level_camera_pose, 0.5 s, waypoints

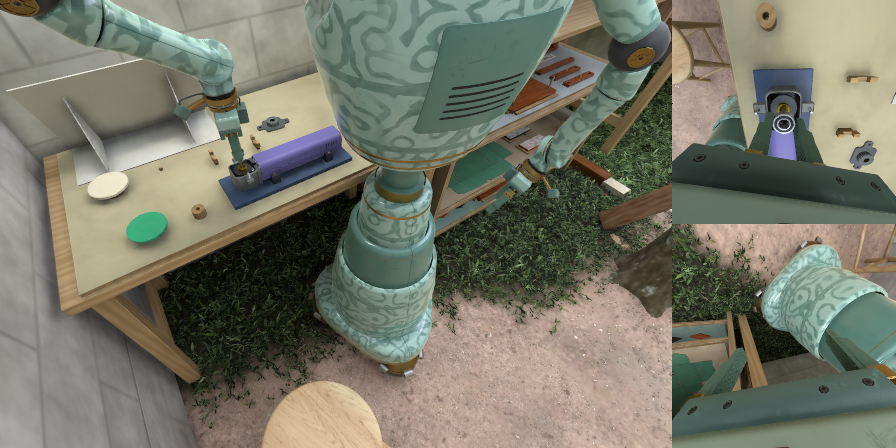R 482 764 714, -46 89 -5, -55 -32 -77, 110. L -244 511 654, 0 100 0, -31 0 95, 28. Base. Camera 1408, -1 77 64, 100 1 0
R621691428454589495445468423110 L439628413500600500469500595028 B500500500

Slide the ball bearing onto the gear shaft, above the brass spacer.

R620691428 L439629413501600500469500595019
